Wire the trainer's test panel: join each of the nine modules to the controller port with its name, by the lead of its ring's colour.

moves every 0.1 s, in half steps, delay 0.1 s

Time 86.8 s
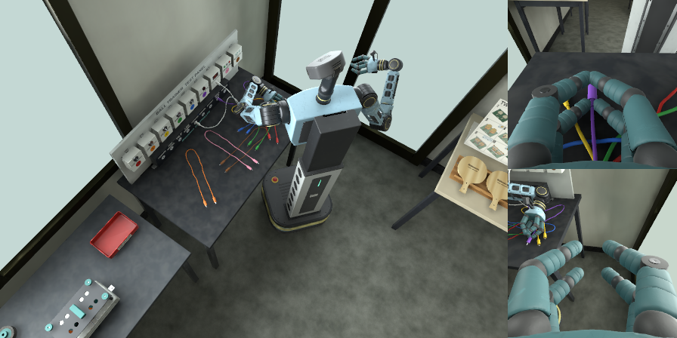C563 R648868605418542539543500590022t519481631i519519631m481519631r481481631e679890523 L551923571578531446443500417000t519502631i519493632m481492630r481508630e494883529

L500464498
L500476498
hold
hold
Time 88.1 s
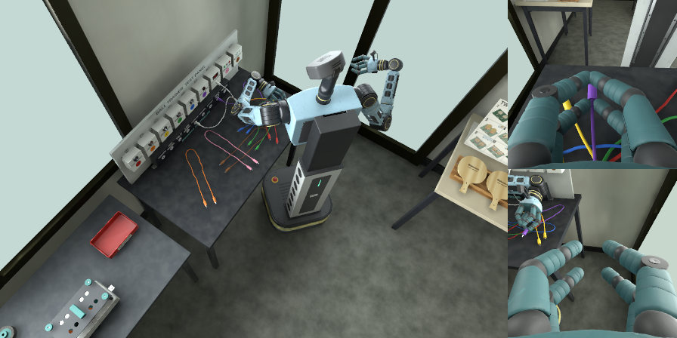C563 R648868605418542539543500590022t519481631i519519631m481519631r481481631e679890523 L551912573581532450448500415000t519502631i519493632m481492630r481508630e490881527

L482450529503452508500
L482456529503450510500
L484460529503448512500
L486464527503448512500
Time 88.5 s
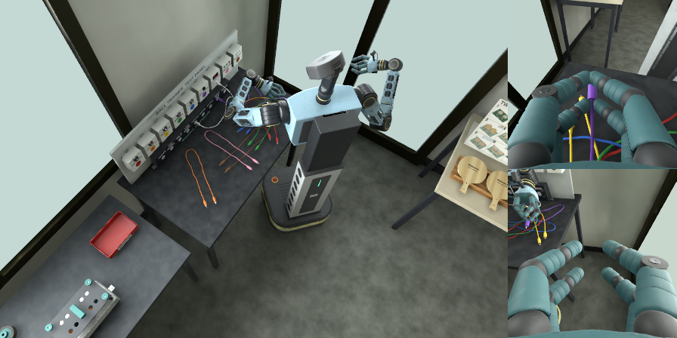C563 R648868605418542539543500590022t519481631i519519631m481519631r481481631e679890523 L548904578588537472470500405000t519502631i519493632m481492630r481508630e482879520

L486468527503448512500
L486470525501450514500
L486472527501450514500
L488472525499448514500
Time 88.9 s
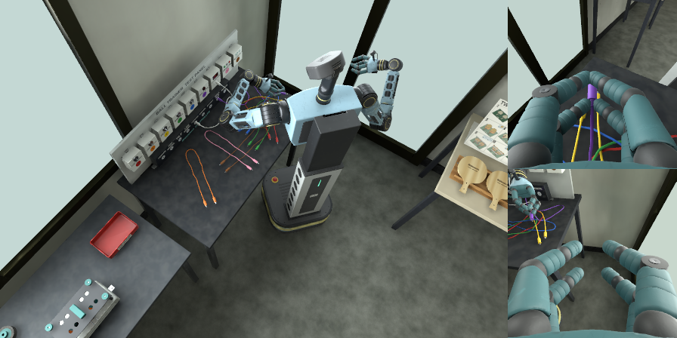C563 R648868605418542539543500590022t519481631i519519631m481519631r481481631e679890523 L546900583589545497497499400000t519502631i519493632m481492630r481508630e476877512

L488472527499448512500
L488472525499448510500
L488472525499448508500
L488474525500448506500
